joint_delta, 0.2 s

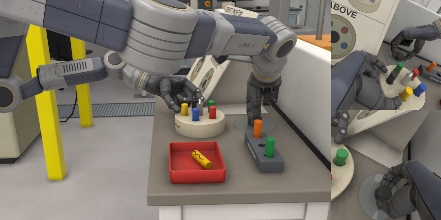R joints 7 72 -81 38 101 -55 -53, 627 13 24, 0 0 -100, 31 95 0, 24, tips 16 29 124, 24 68 125, 5 68 125, -10 40 60, -21 40 54. L joints 13 -11 -12 107 42 -41 19, 476 75 44, 31 -80 -52, -94 -34 -4, 38, tips 21 -10 124, 17 -83 125, 6 -44 74, -10 -40 66, -21 -39 59. Torso joints 651. Base. Camera 301 -734 332, 13 93 -34, 99 -15 -3

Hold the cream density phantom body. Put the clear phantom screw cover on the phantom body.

R497522501494521471479486t501526490i498486496m501485494r500501497l500500498 L499500497487492506501501t485499499i496499500m500500500r499501500l500500500 B500500500
